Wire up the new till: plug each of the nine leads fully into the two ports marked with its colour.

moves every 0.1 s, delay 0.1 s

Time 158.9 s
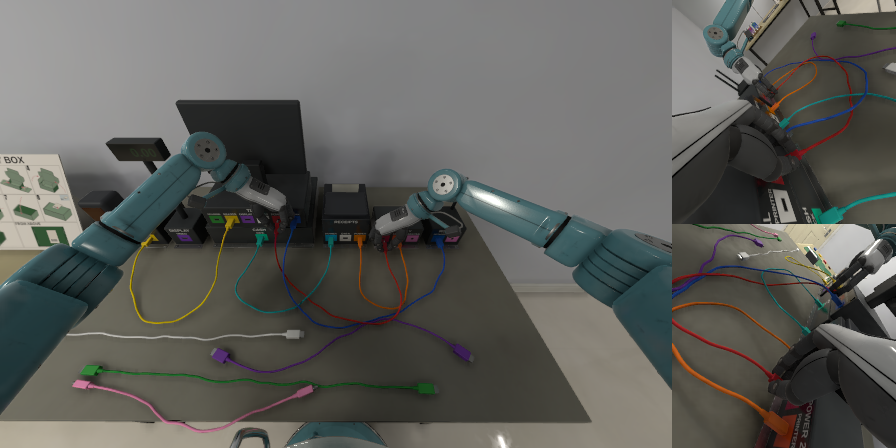C545 R535620345500600504400500500006t516536624i521557626m504557625e600563290 L463602347499600503400499500006t515463624i522443625m504442625e407570289 E500546

hold
R501499503500498500500
R501498505499496501500
R500498505
R500500504500499500500
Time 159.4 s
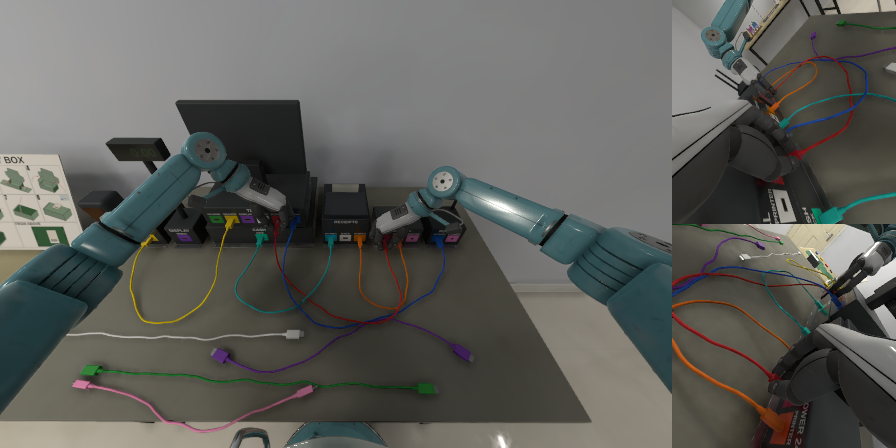C545 R535619347499600503400499497006t516536624i521557626m504557625e598563291 L463602347499600503400499500006t515463624i522443625m504442625e407571289 E500546

R500500504
R500500504
hold
hold
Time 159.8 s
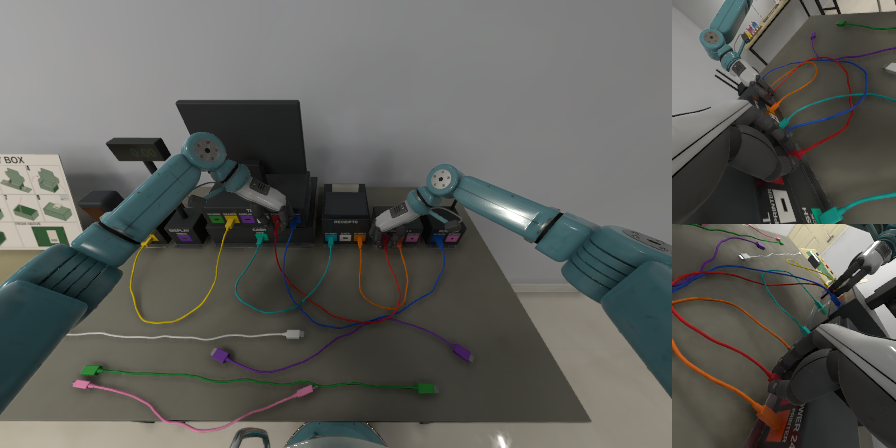C545 R535619348499600503400500496006t516536624i521557626m504557625e597563292 L463602347499600503400499500006t515463624i522443625m504442625e407571289 E500546

hold
R501500498
R500500495
R500500495
hold
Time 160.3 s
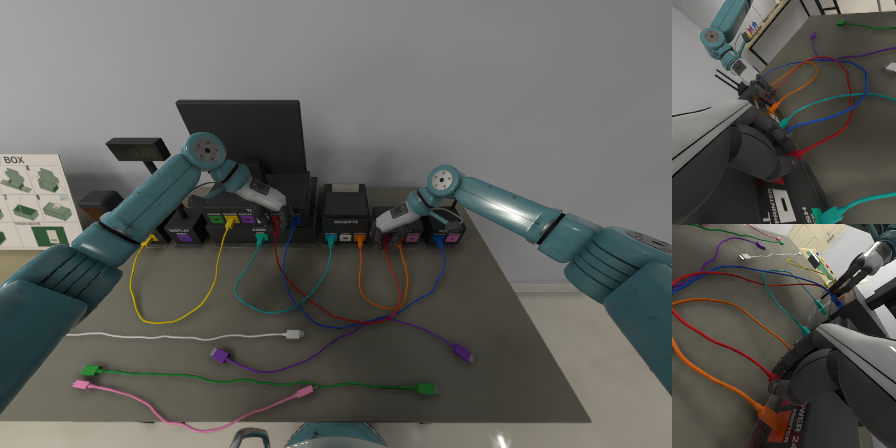C545 R535619347499600503400500496006t516536624i521557626m504557625e598563291 L463602347499600503400499500006t515463624i522443625m504442625e407571289 E500546

hold
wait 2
R500500500500499501500
R500500501500498502500
R500500503
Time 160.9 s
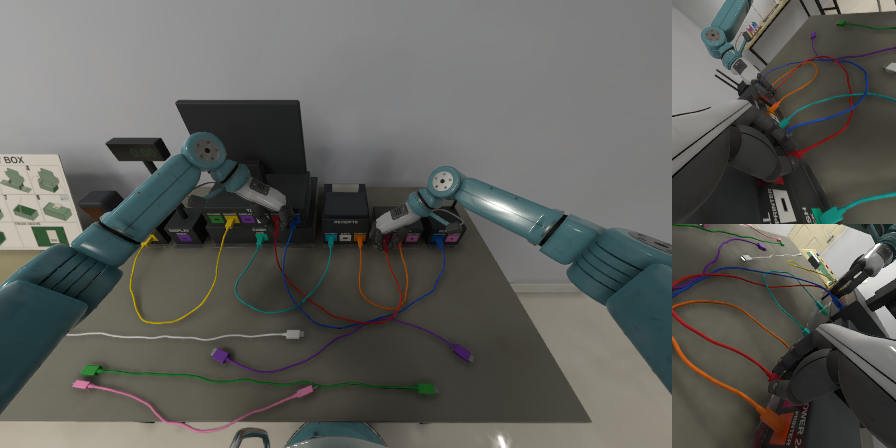C545 R535619346499600503400499496006t516536624i521557626m504557625e598564291 L463602347499600503400499500006t515463624i522443625m504442625e407571289 E500546

R500500504
R500500504
R500500503
hold
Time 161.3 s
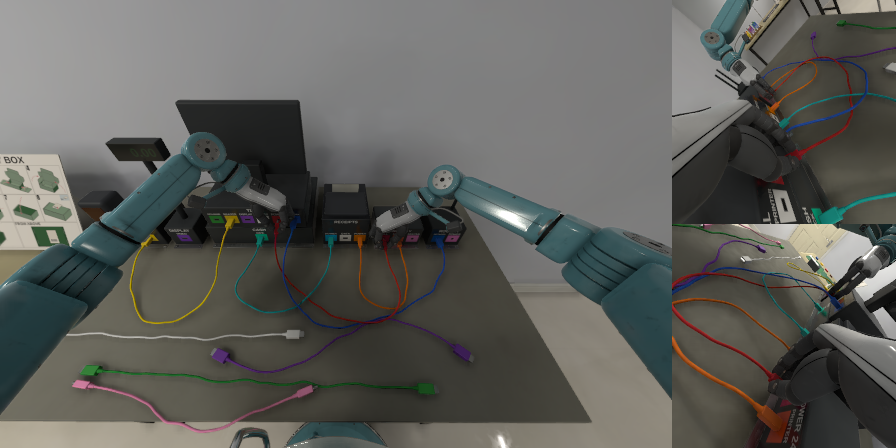C545 R535619347498600503400498494006t516536624i521557626m504557625e597564291 L463602347499600503400499500006t515463624i522443625m504442625e407571289 E500546

hold
R501500502
hold
hold
R501500505500497500500t501521492i499485494
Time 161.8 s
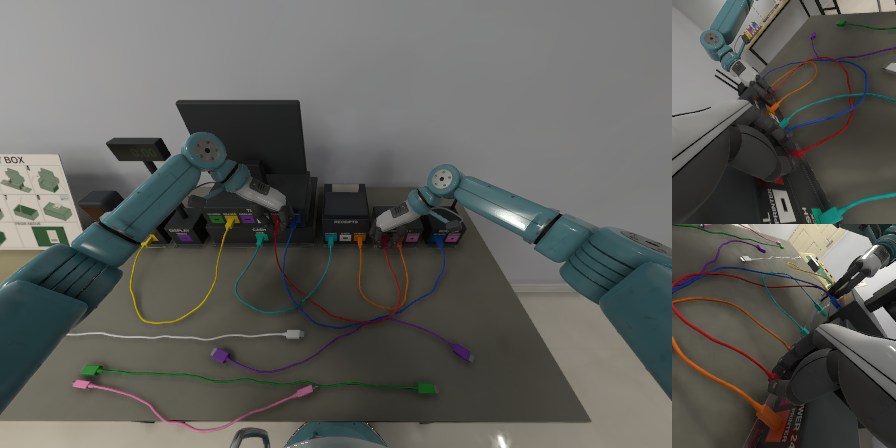C545 R535619348498600503400498494006t516536624i521557626m504557625e596564292 L463602347499600503400499500006t515463624i522443625m504442625e407571289 E500546

R502500508501494500500t501526489i499482492m501491496
R503500509504494500500
R504500510506496500500
R504500511506498500500
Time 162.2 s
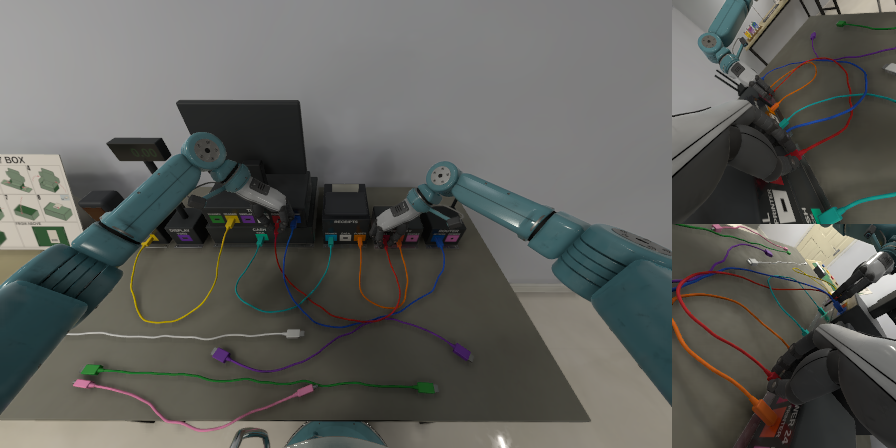C545 R535619349497600505401498487006t517537624i522557626m505557625e594564293 L463601347499600504400499500006t515463624i522443625m504442625e407571289 E500546

R503500511505500500500
R503501511505501500500t501526489i497481492m500490495
R504501512
R504500513504502500500 Lt502484494m500507497
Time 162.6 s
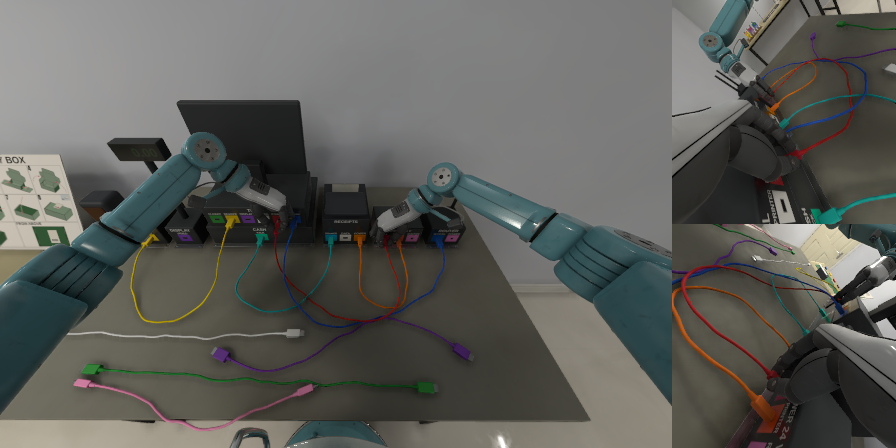C545 R536619351497599510401498485005t519538624i522558626m505558626e595564293 L463601347499600504400499500006t515463624i522443625m504442625e407571289 E500546

R504500511
hold
hold
R502500505501501500500t499518492i498483493m500491496
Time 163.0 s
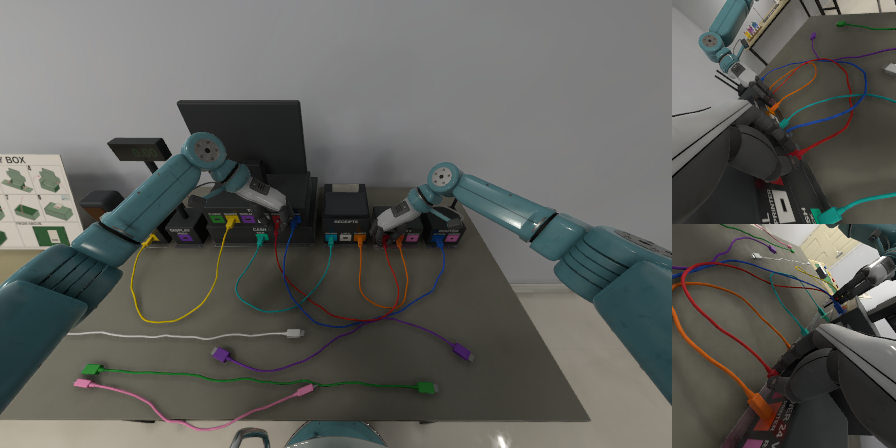C545 R536619351497599511401498485005t520539624i522560626m505558626e595564293 L463601347499600504400499500006t516463624i522443625m504442625e407571289 E500546

R501500501500500500500t499506498i499494498m500497499
R500500501t500499500i500501500m500501500
Rt501499500i501501500
Rt501499500i500502500m500502500
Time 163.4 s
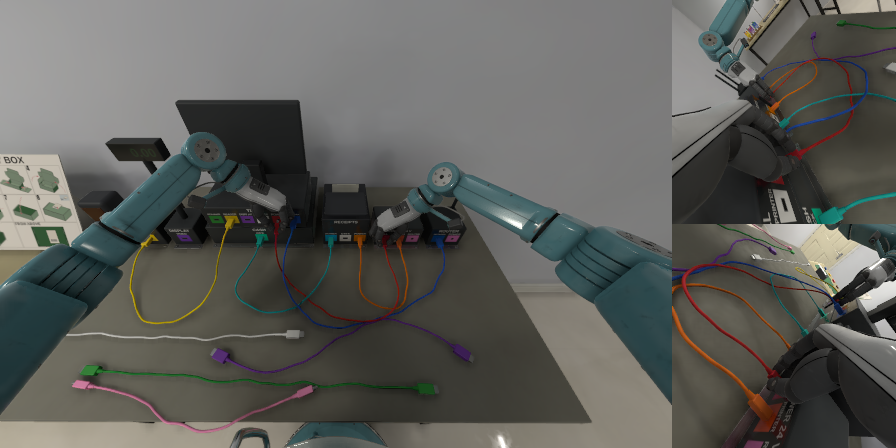C545 R535619350497599510401498485008t519537624i521561627m505559626e595564292 L463602347499600503400499500006t516463624i522443625m504442625e407571289 E500546

R500500500t500498500i500502500m500502500
R500494497t499494500i500505500m500505500e505494500
R500486492t497491500i500505499m500506499
R500479484500502500500t496493500i500503499m499505499
R501475476499505500500m499502499
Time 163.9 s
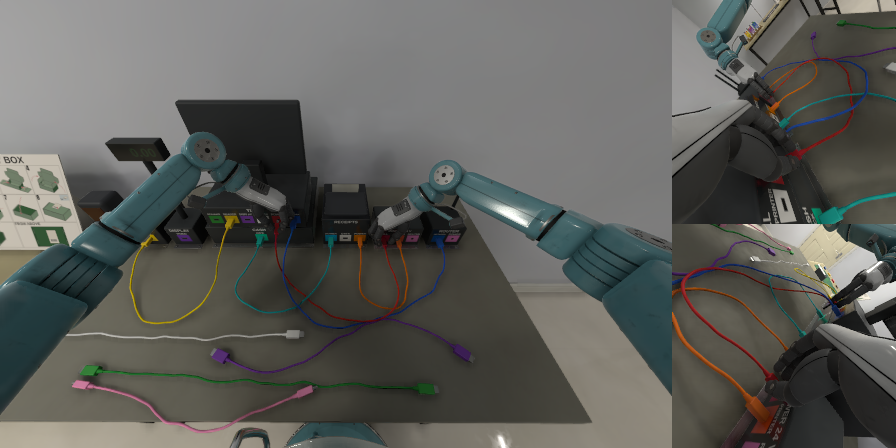C545 R535616349497599511401498485018t519532624i522566626m505564626e598562291 L463602347499600503400499500006t516463624i522443625m504442625e407571289 E500546

R501472467499509500500t498498500
R500470462499513500500i499499500
R499472465499516500500
R499474473499518500500
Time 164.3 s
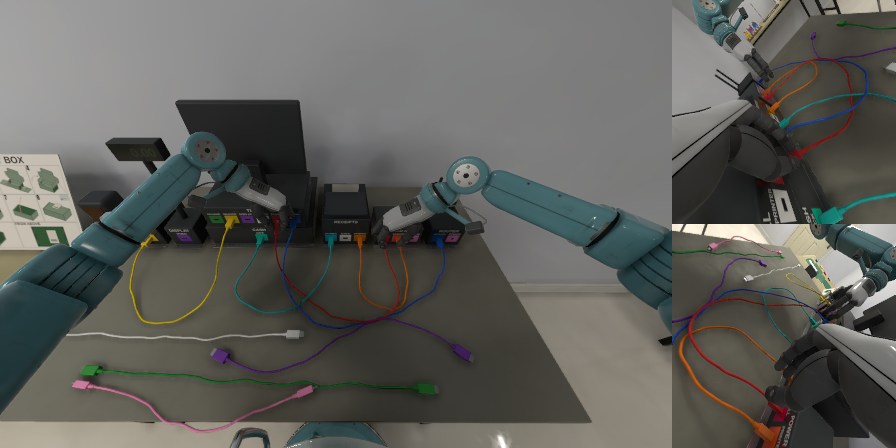C545 R536605336498599511400499498024t516528624i521567626m504566625e610557284 L463602347499600503400499500006t516463624i522443625m504442625e407571289 E500546

R499477479499518499500
R499479483499518500500e512484491
R499483487499515500500
R500487490499512500500
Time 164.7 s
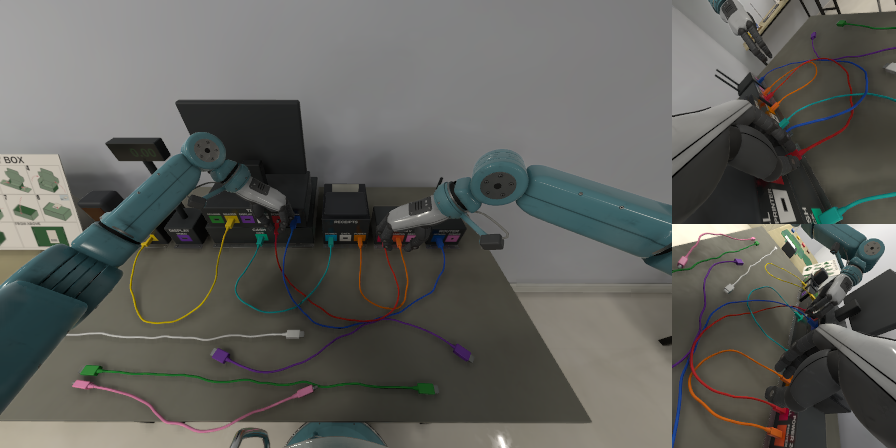C545 R535594326502599510403500524024t516528624i521566626m504566625e617551278 L463602347499600503400499500006t516463624i522443625m504442625e407571289 E500546

R500493495
hold
R500500500
R500500500500500500500
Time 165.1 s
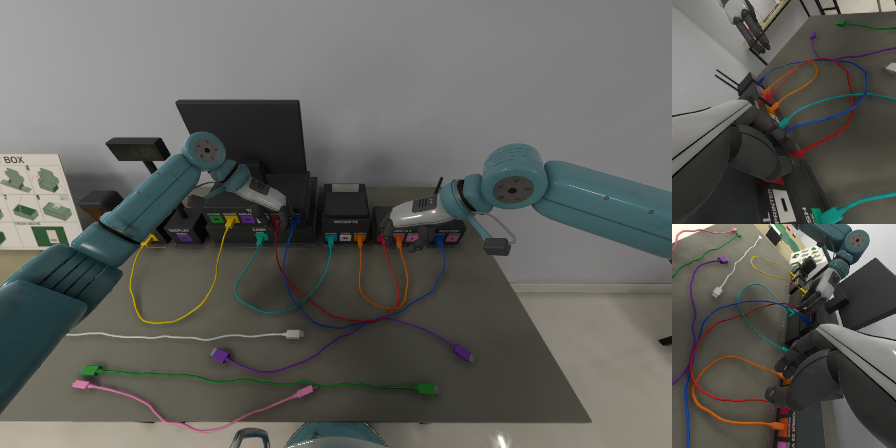C545 R535591324503600509406500534024t516528624i521566626m504566625e619549277 L463601347499600503400499500006t516463624i522443625m504442625e407570289 E500546

hold
L500499499
L500496494
L499493489
L497490482500497499500
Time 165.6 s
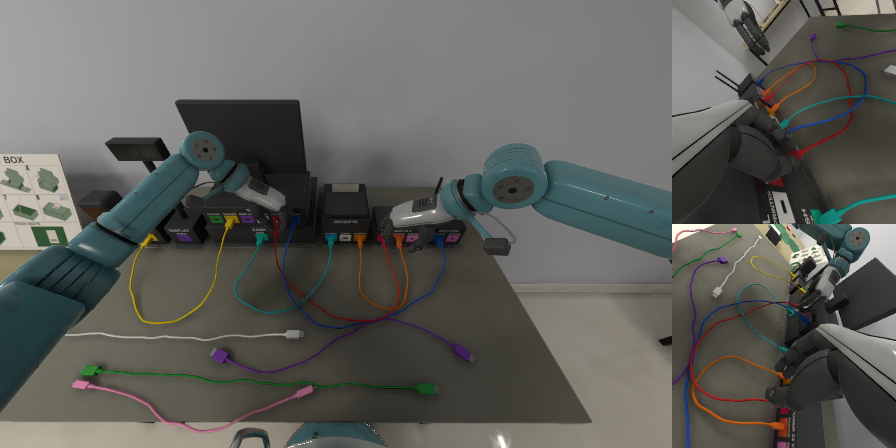C545 R535591324503600509406500534024t516528624i521566626m504566625e619549277 L463600345499600503400499500006t516463624i522443625m504442625e406571288 E500546

L495488478500494499500
L491490481500489500500
L487494487499484500500
L485497492499482500500
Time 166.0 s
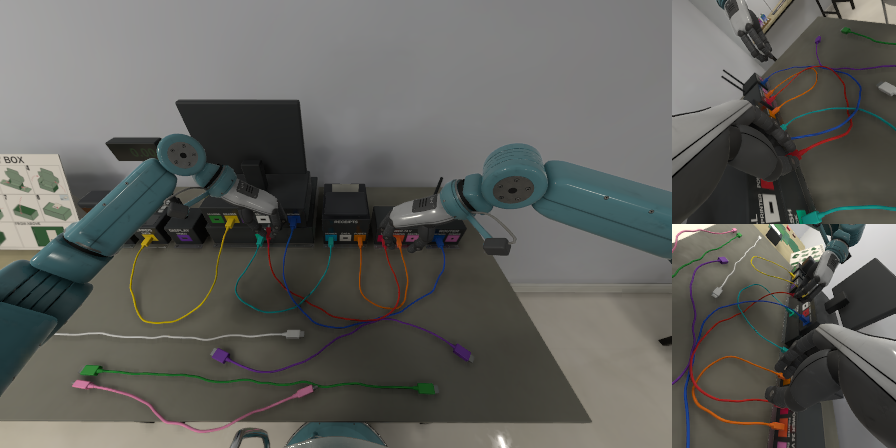C545 R535591324503600509406500534024t516528624i521566626m504566625e619549277 L460596337499600504401499488006t516463624i522443625m504442625e399571283 E500546

L485498494500482500500
L486499495500482500500
L486500496500481499500
L485500496500482500500t501485495
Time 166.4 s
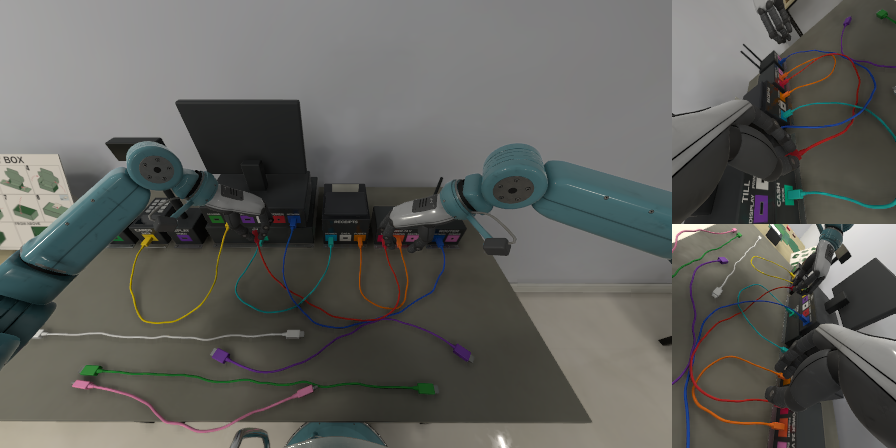C545 R535591324503600509406500534024t516528624i521566626m504566625e619549277 L454595335498600503408500461006t516463624i522443625m504442625e391572275 E500546

L485500496500482500500
L486501497500482500500
L486501497500482500500
L486501498500482500500
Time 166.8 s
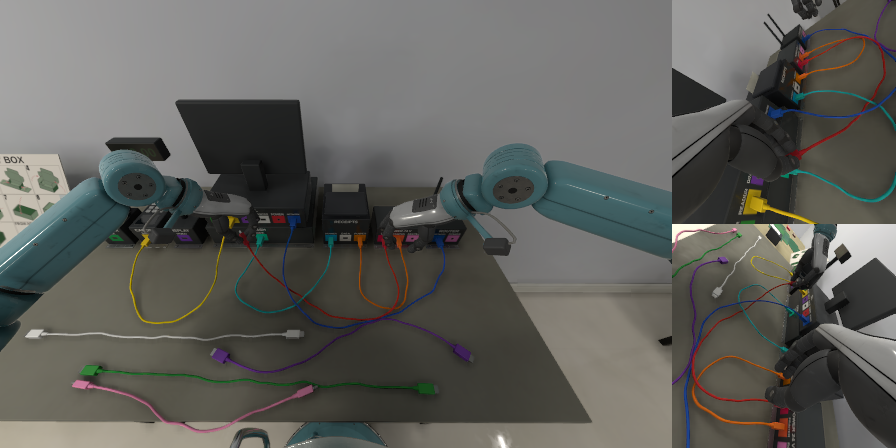C545 R535591324503600509406500534024t516528624i521566626m504566625e619549277 L448596333498600503422500438006t516463624i522443625m504442625e385571269 E500546

L485501498500481500500
L485501497500481500500
L486501497500482500500
L486500497500482500500
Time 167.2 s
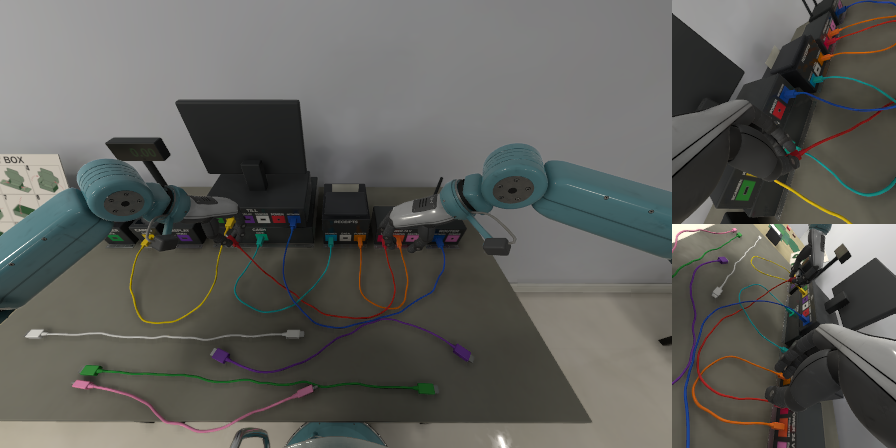C545 R535591324503600509406500534024t516528624i521566626m504566625e619549277 L442596332497600502442500419006t516463624i522443625m504442625e381570263 E500546

L485501497499482500500
L485501497499482500500
L486501497500482501500e495495494
L486500498500482501500
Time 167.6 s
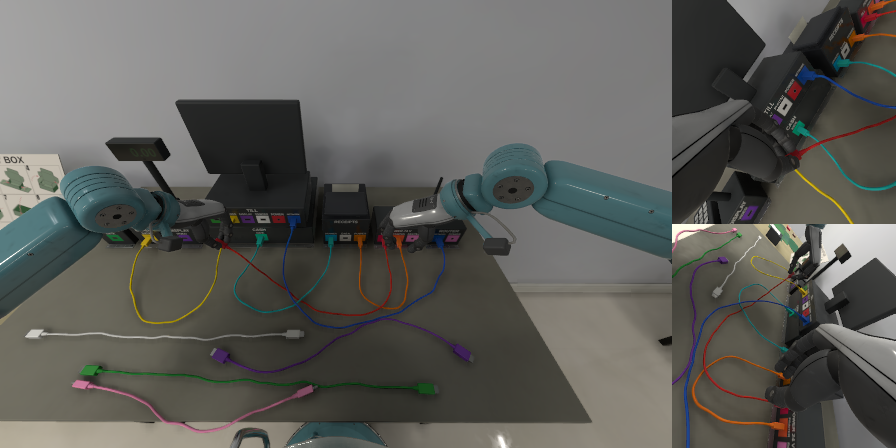C545 R535591324503600509406500534024t516528624i521566626m504566625e619549277 L435596331497600501465500406006t516463624i522443625m504442625e379569259 E500546

L486500497500482500500
L485501497500481500500
L485501497500481500500
L486501497500482500500
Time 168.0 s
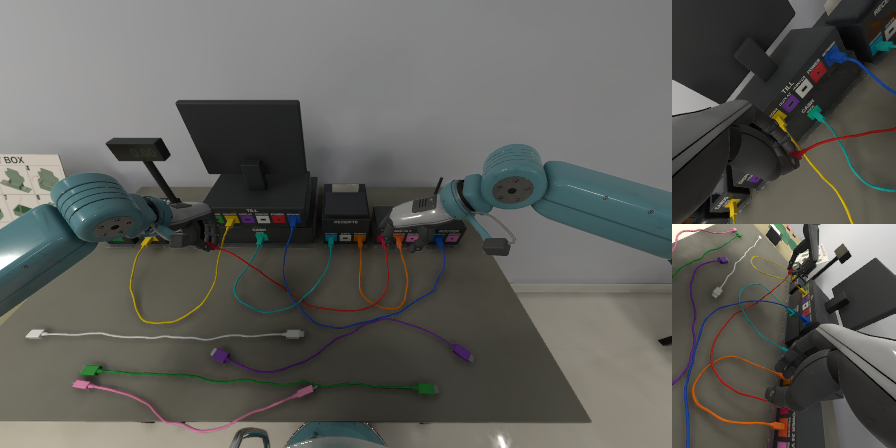C545 R535591324503600509406500534024t516528624i521566626m504566625e619549277 L429597329496600500492500400006t516463624i522443625m504442625e377568257 E500546

L486501497500482500500
L486501497500482501500
L486501498500482501500
L488501498500485500500
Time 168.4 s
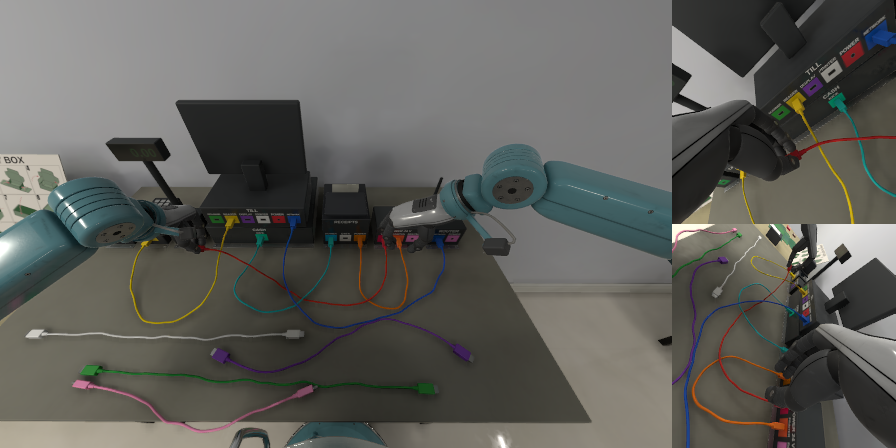C545 R535591324503600509406500534024t516528624i521566626m504566625e619549277 L423597328496600499519500402006t516463624i522443625m504442625e377569257 E500546

L491501498499489500500
L495500499499494500500
hold
L500500500
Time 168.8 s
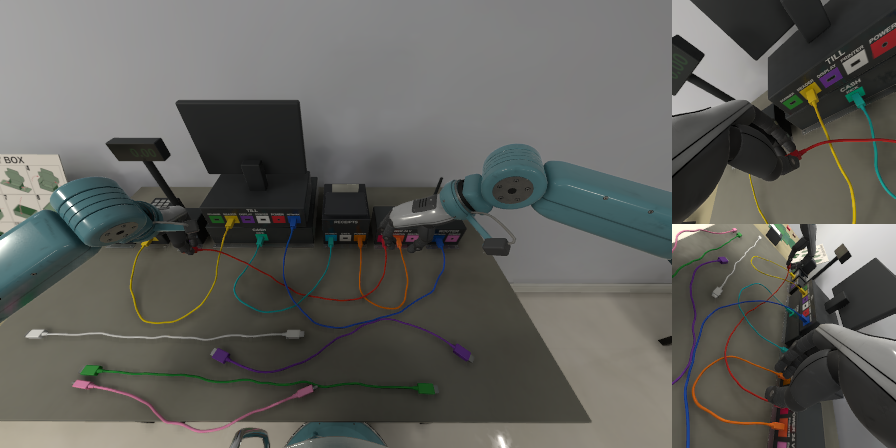C545 R535591324503600509406500534024t516528624i521566626m504566625e619549277 L420597328497600498533499405006t516463624i522443625m504442625e378569257 E500546

hold
B499500500
B492496500
B479489500
B465483499
B456478499
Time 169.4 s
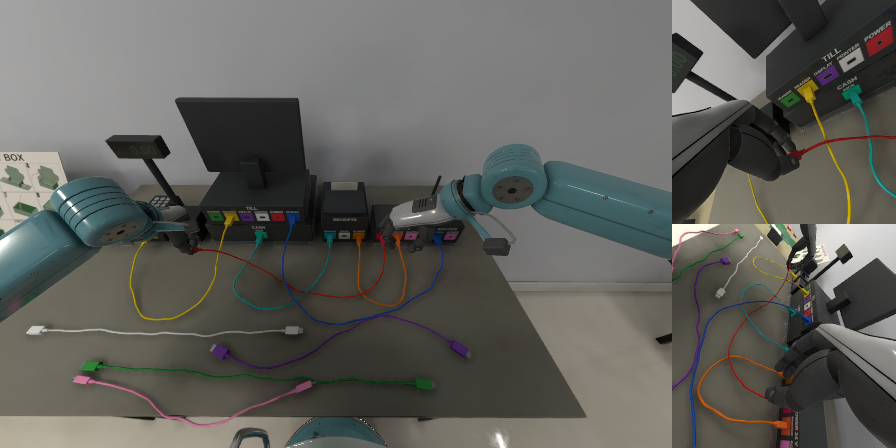C546 R536591323503600509406500534024t516528624i521566626m504566625e620549276 L420598327497600498532499405006t516463624i522443625m504442625e378569256 E500546

B453476499
B457478499
B465482499
B477488500
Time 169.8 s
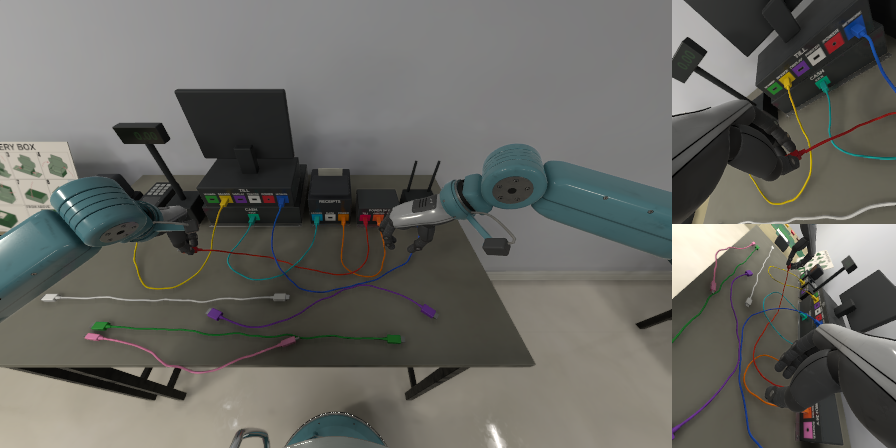C545 R535591324503600509406500534024t516528624i521566626m504566625e619549278 L420597328497600498532499405006t516463624i522443625m504442625e377570257 E500546

L499501502500500500500
hold
hold
hold
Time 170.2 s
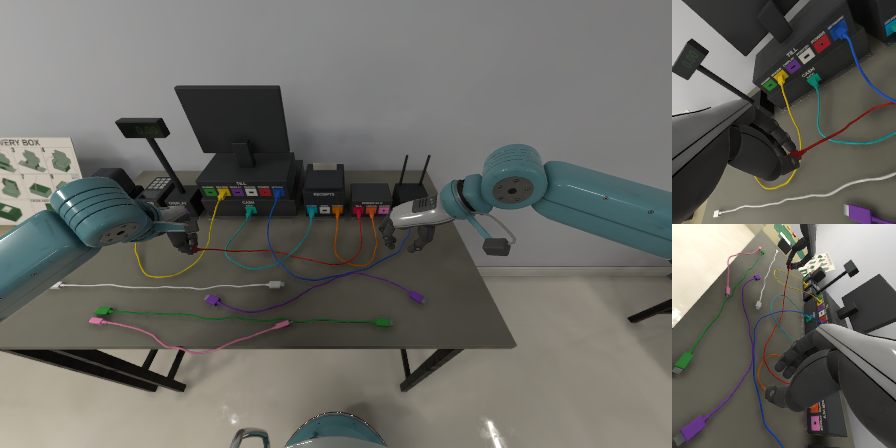C545 R535591324503600509406500534024t516527624i521566626m504566625e619549277 L420597328496600499532500405006t516463624i522443625m504442625e378569257 E500546

L501499498
hold
hold
hold
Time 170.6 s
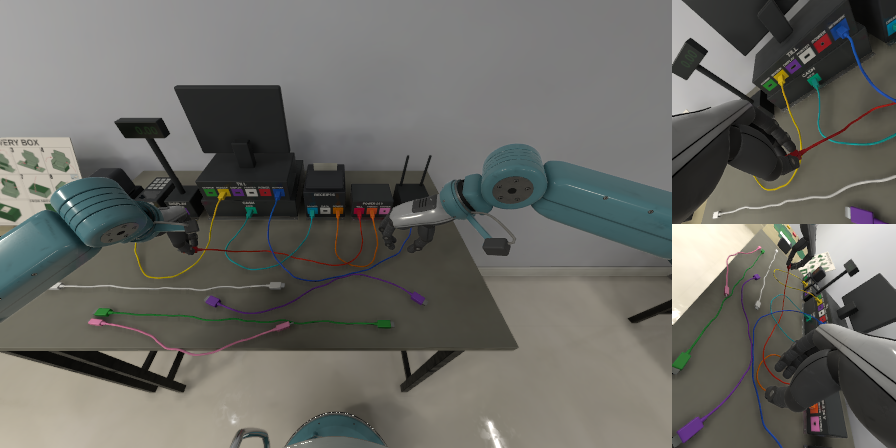C545 R535591324503600509406500534024t516527624i521566626m504566625e619549277 L420597328497600498532500405006t516463624i522443625m504442625e377570257 E500546

Lt500485494
hold
hold
L500502503t500486495i499510496
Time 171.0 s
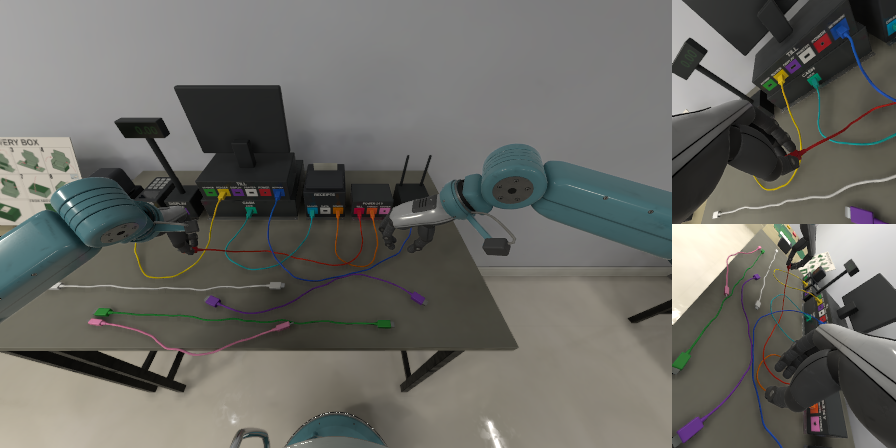C545 R535591324503600509406500534024t516527624i521566626m504566625e619549277 L420597328497600498532500405006t515463624i522443625m504442625e378570257 E500546

L500505507t500487496i499509497
L499514509t500488496i499508497
L496525506m501506497
L492535501t500488496
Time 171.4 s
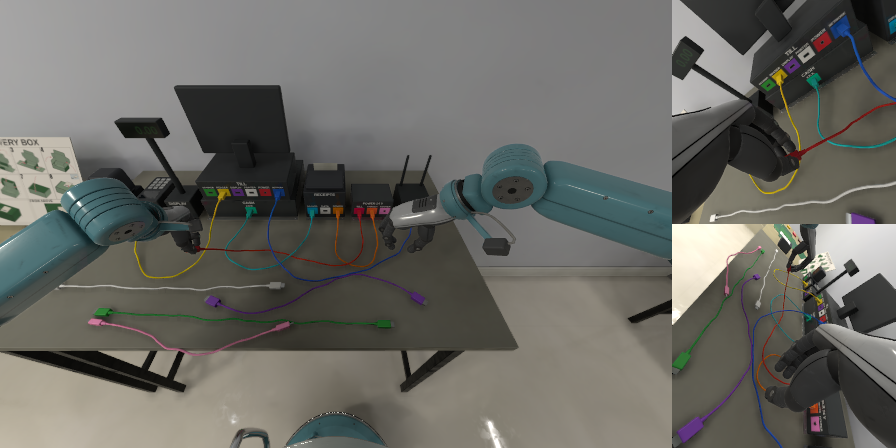C545 R535591324503600509406500534024t516527624i521566626m504566625e619549277 L420600330497600498532499405006t515464624i521443625m504442625e378571258 E500546

L490542498i499507497
L491541497
L492535497
L494526498
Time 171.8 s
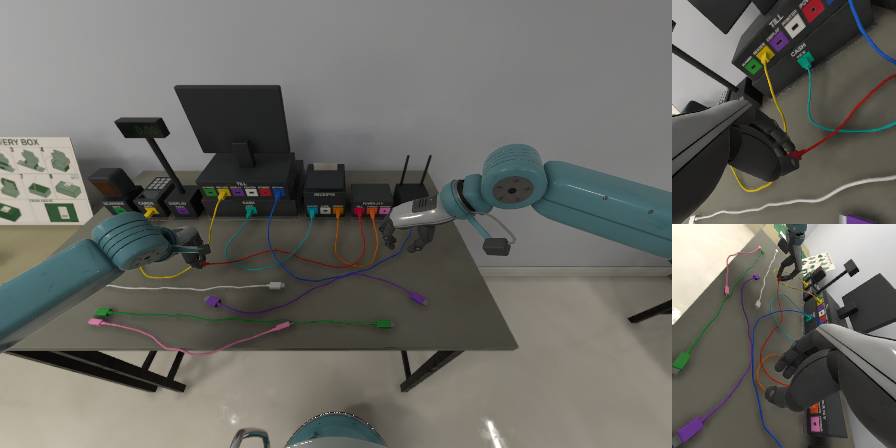C545 R535591324503600509406500534024t516527624i521566626m504566625e619549277 L416616330497600498532499405006t515464624i520443625m505442625e378574252 E500546

L496518499
L498510499
Lt501488496i500507498m500503499
L500502500500500501500
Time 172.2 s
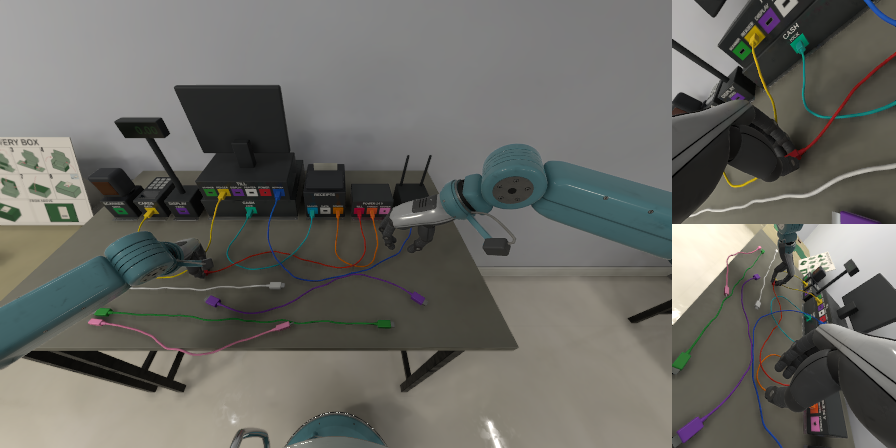C545 R535591324503600509406500534024t516527624i521566626m504566625e619549277 L414624329497600498532500405007t515464624i520443624m505443625e378576249 E500546

hold
L500501500500500500500
hold
hold
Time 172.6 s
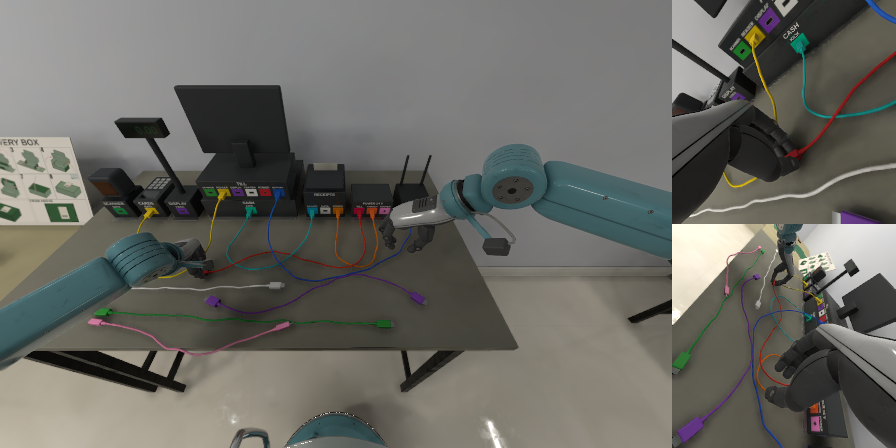C545 R535591324503600509406500534024t516527624i521566626m504566625e619549277 L414625329496600499532500405007t515464624i521443625m504442625e378576249 E500546

hold
Lm500504498
Lt501491497i500505498m500502499
L501500500t501499499i500499500m500498500
Lt501506500i500493500m500494500
Lt500507501i500493501m500494500
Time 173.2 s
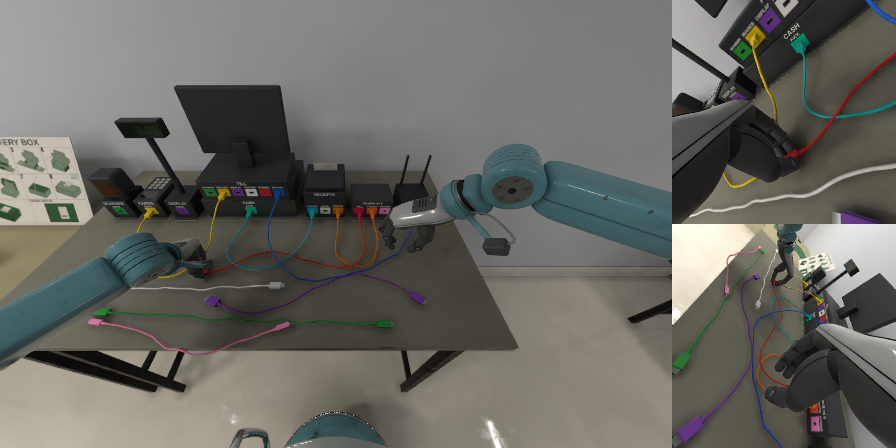C545 R535591324503600509406500534024t516527624i521566626m504566625e619549277 L414624329496600499532500405009t515465624i521442625m504440625e378576249 E500546

L500499500t500507501i500493501
L500494500t500503500i500497500
L500487500
L500474500i500501500
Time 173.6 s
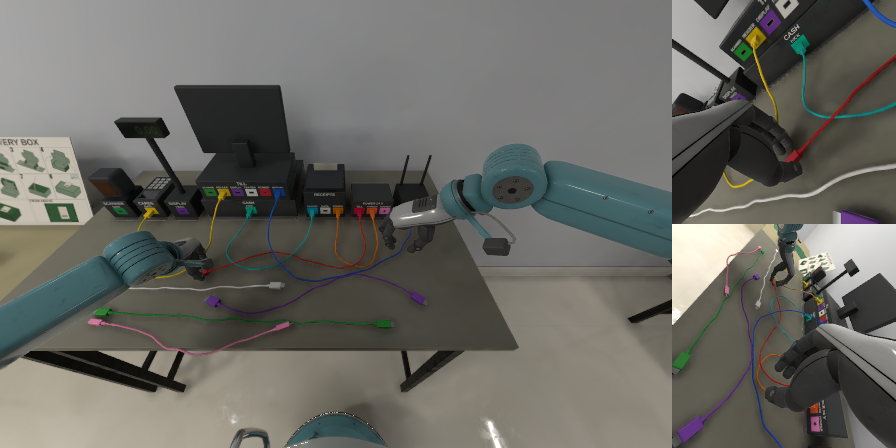C545 R535591324503600509406500534024t516527624i521566626m504566625e619549277 L414623329496600499532500405022t515471624i521434625m504435625e378576249 E500546

L499464500
L500465500e495486507
L500474500
L500486500
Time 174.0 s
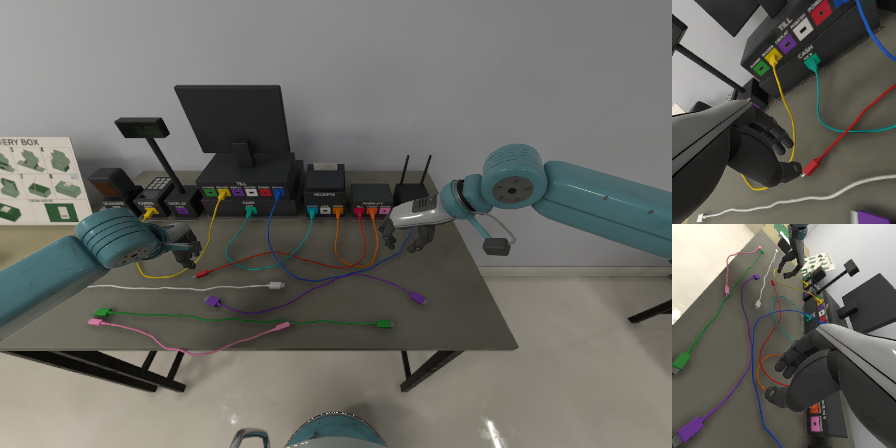C545 R535591324503600509406500534024t516527624i521566626m504566625e619549277 L414610329496600499532500405021t515471624i521435626m504435625e376571251 E500546

hold
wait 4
L500500501
hold
hold
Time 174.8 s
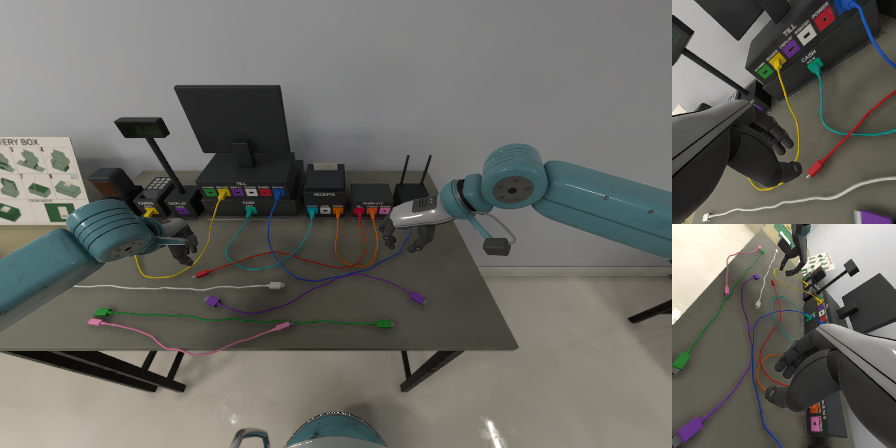C545 R535591324503600509406500534024t516527624i521566626m504566625e619549277 L414607329496600499532500405021t515471624i521435626m504435625e376570252 E500546

hold
L500516500500496500500
L500532500500492500500
L500538500500492500500
